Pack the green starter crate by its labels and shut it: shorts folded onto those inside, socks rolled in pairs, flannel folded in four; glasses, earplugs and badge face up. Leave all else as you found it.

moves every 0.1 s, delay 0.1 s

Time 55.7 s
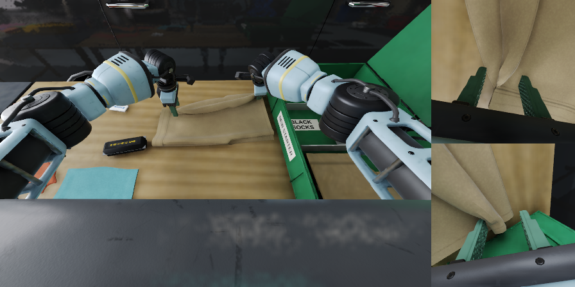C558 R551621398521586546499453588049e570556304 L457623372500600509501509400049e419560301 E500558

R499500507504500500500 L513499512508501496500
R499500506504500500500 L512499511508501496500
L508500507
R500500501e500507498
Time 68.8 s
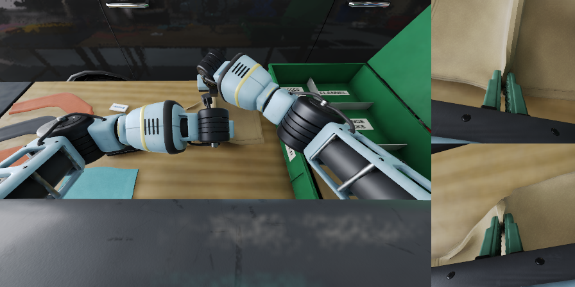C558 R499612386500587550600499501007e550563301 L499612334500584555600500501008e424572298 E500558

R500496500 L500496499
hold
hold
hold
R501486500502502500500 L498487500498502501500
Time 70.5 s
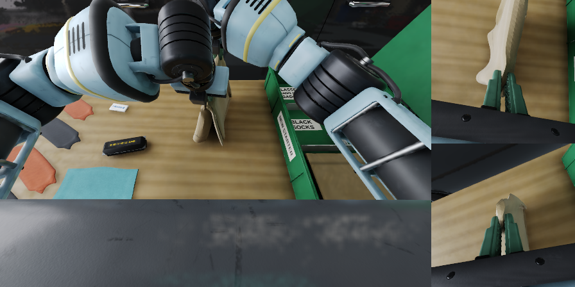C558 R504572386509585552598500483007e552543305 L495572335509585552598501482008e416544303 E500558

R512484503504512501500 L492483507503512501500
R513484502503512502500 L492484508503511502500
R511482501503511502500 L492483508503511502500
R512482501503511502500 L492482508503511502500
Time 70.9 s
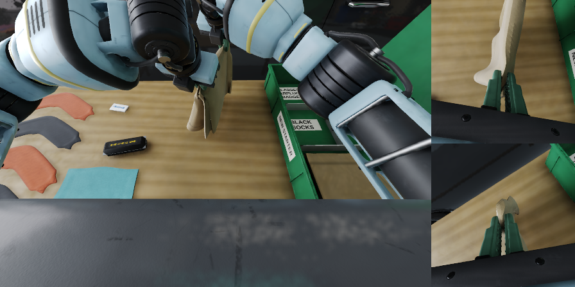C558 R509565387516583554594504466007e553540305 L491565338516583554594504466008e410540301 E500558

R511483501504512503500 L492482509503511503500
R511484500504512504500 L493483509503511504500
R511483500503511504500 L493484510503511504500
R511482500503511504500 L493482510503511504500
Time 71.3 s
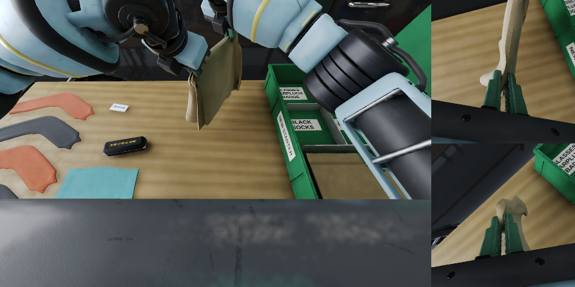C558 R514557387521581555586511451007e554537305 L488557342521581555586511451008e405537299 E500558

R510483499503511504500e504488500 L494483510503511505500
R511486500503511505500 L495486512504511505500
R511488502504511506500 L495489514504510506500
R511489503505510506500 L496489515504510506500
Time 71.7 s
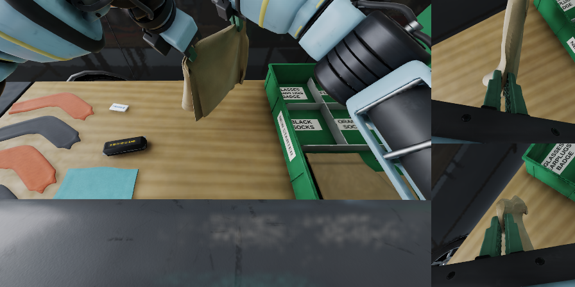C558 R518550387524580555576520438007e556532305 L485550347524580555576520438008e403533298 E500558

R510490502505510506500 L497490515504510506500
R510490501505510507500 L497489515505510507500
R509489501505510507500e510492499 L497489515505510508500
R510489501504509508500e510491500 L497490515504509508500
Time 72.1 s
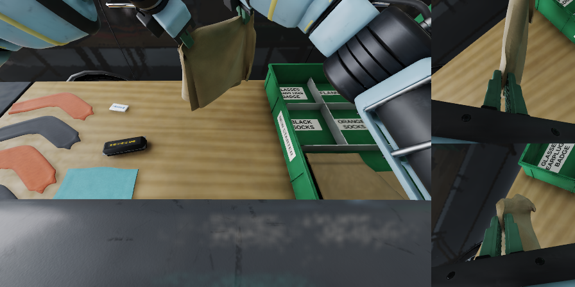C558 R523546388524579557563532429007e559531305 L484545354525579557563532429008e403531298 E500558

R509489501504509508500e508495500 L498490516504509508500
R509491501503509508500 L498490516504509508500
R508489501503509509500 L498489516504509509500
R508489500504509510500 L498489516504508510500
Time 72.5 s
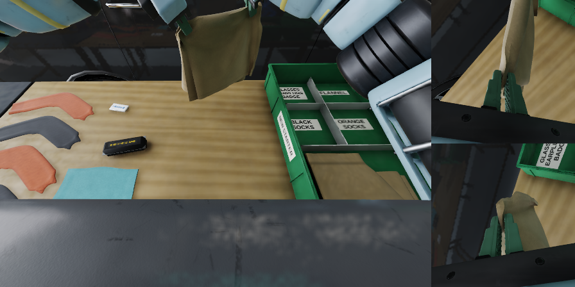C558 R527541388522578558548543424007e563528305 L482541361523578558548543423008e406527298 E500558

R507491499503508509500 L499490515503507509500
R505494500502505506500 L500494510502505506500
L500498503
L499500500500500500500
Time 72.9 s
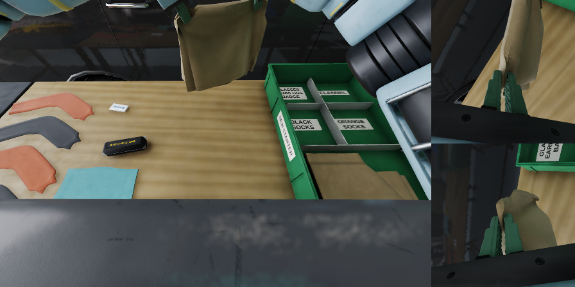C558 R529538388519578559536550421007e566528305 L482538367520579559536550421008e410524299 E500558

hold
hold
hold
hold
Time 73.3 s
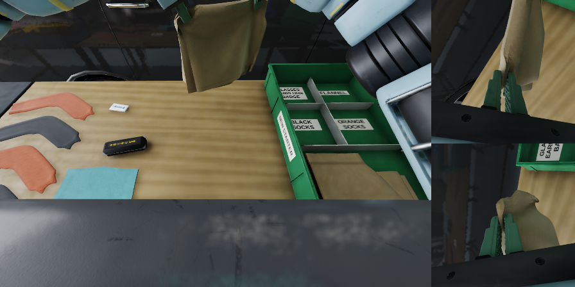C558 R529538388519578559536550421007e566528305 L482538367520578559536550421008e410524299 E500558

hold
hold
hold
hold
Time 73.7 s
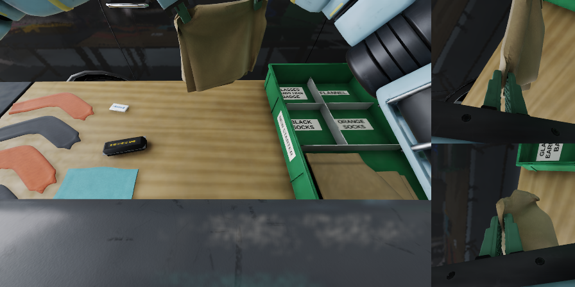C558 R529538388519578559536550421007e566528305 L482538366520578559536550421008e410524299 E500558

hold
hold
hold
hold
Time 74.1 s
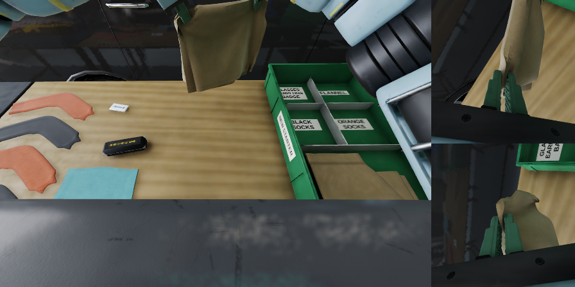C558 R529538388519578559536550421007e566528305 L482538366520578559536550421008e410524299 E500558

hold
hold
hold
hold
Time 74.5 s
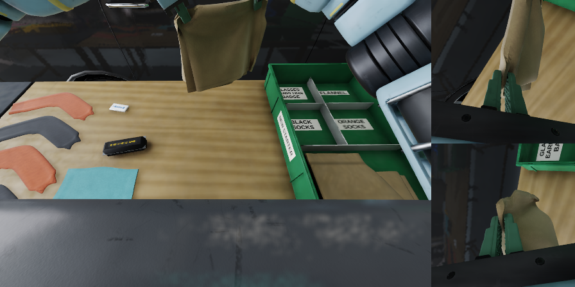C558 R529538388519578559536550421007e566528305 L482538366520578559536550421008e410524299 E500558

hold
hold
hold
hold
hold
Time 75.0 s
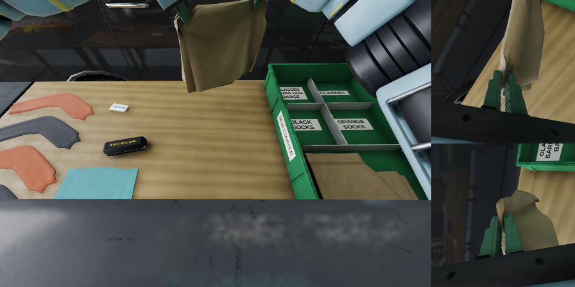C558 R529538388519578559536550421007e566528305 L482538366520578559536550421008e410524299 E500558

hold
hold
hold
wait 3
B499499498
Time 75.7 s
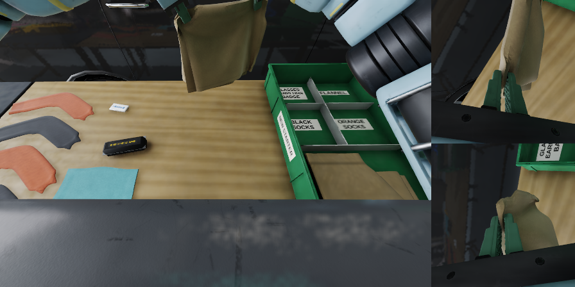C558 R529538388519578559536550421007e566528305 L482538366520578559536550421008e410524299 E500558

B497495494
B493489487
B489483480
B486478473
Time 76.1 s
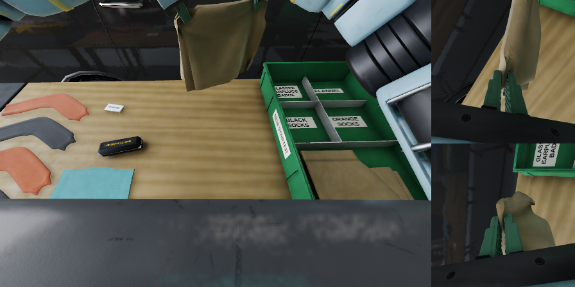C558 R529538388520578559536550421007e565528305 L482538367520579559536550421008e409524299 E500558

B483475468
B481471464
B479469461
B478467458
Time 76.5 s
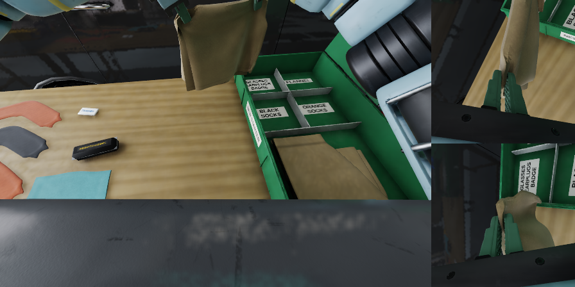C558 R529538388519578559536550421007e563528306 L482538366520579559536550421008e407524299 E500558

B477465456
B477465457
B477466458
B479469460
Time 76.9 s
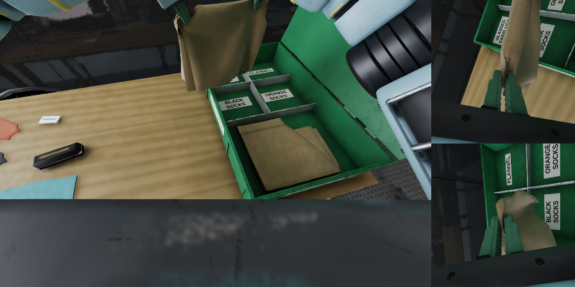C558 R529538388519578559536550421007e562528307 L482538366520579559536550421007e406524299 E500558

B481471463
B483474467
B485478472
B489483478
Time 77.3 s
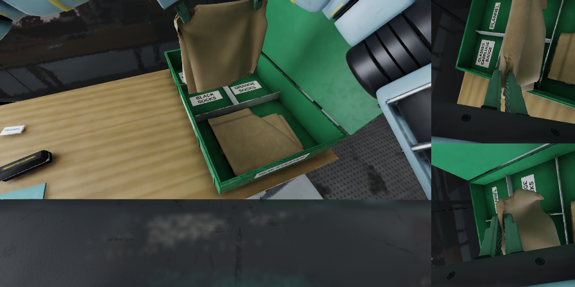C558 R529538388519578559536550422007e563528306 L482538367520579559536550421007e407524299 E500558

B492488485
B496493492
hold
hold
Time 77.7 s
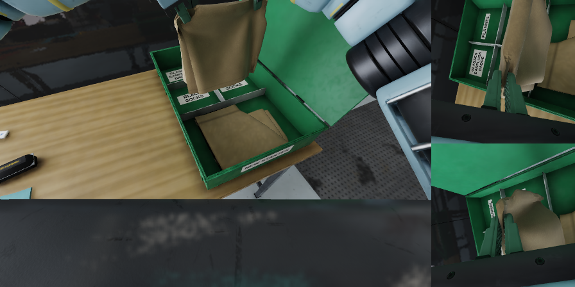C558 R529538388519578559536550422007e565528305 L482538367520578559536550421007e409524300 E500558

hold
hold
hold
hold
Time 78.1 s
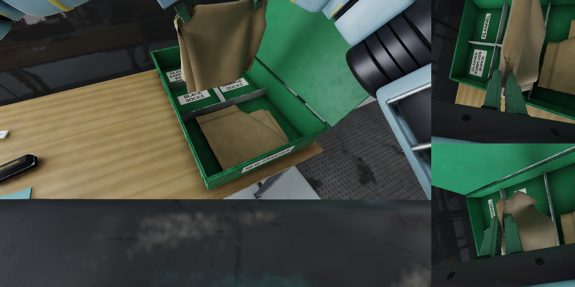C558 R529538388519578559536550421007e566528305 L482538367520578559536550421007e410524299 E500558

hold
hold
hold
hold
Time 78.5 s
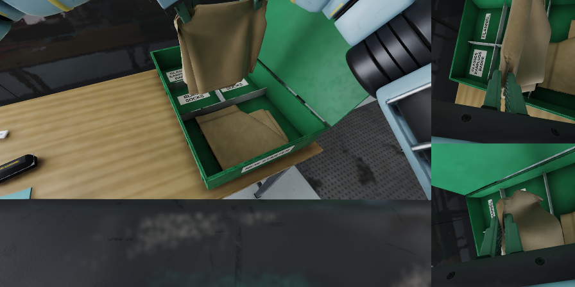C558 R529538388519578559536550421007e566528304 L482538366520578559536550421007e410524299 E500558

hold
hold
hold
hold
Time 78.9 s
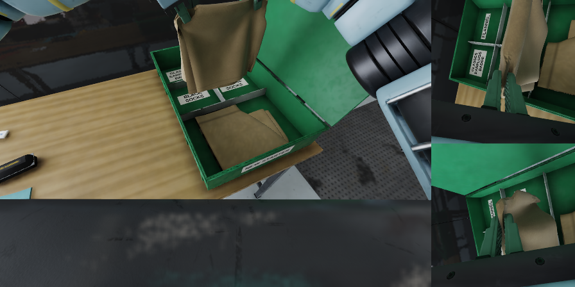C558 R529538388519578559536550421007e566528305 L482538366520578559536550421007e410524299 E500558

hold
hold
hold
hold
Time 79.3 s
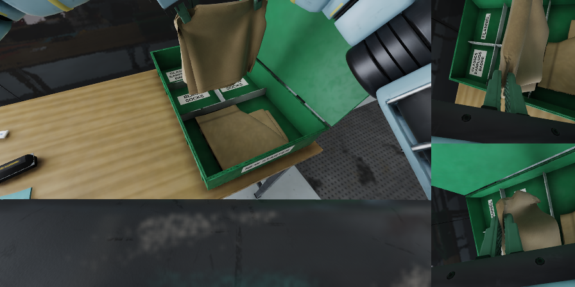C558 R529538388519578559536550421007e566528305 L482538366520578559536550421007e410524299 E500558

hold
hold
hold
hold
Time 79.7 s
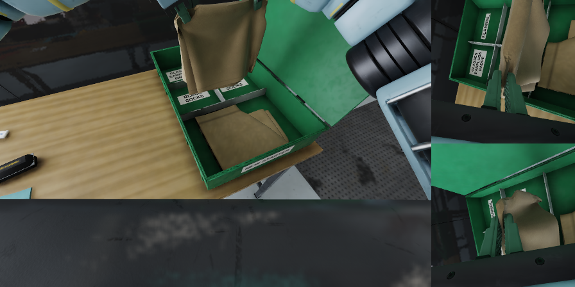C558 R529538388519578559536550421007e566528305 L482538366520578559536550421007e410524299 E500558

hold
hold
hold
hold
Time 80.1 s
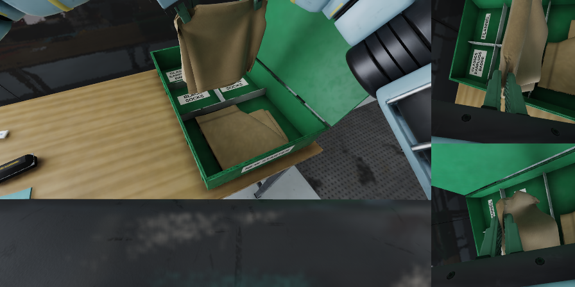C558 R529538388519578559536550421007e566528305 L482538366520578559536550421007e410524299 E500558

hold
hold
hold
hold
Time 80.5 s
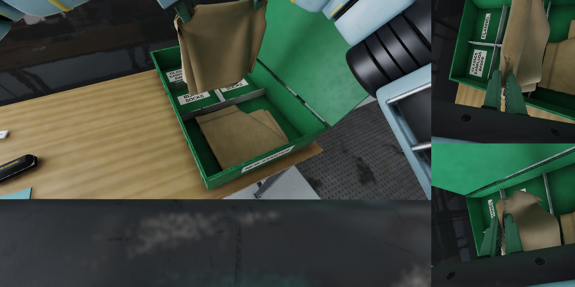C558 R529538388519578559536550421007e566528305 L482538366520578559536550421007e410524299 E500558

hold
hold
hold
hold
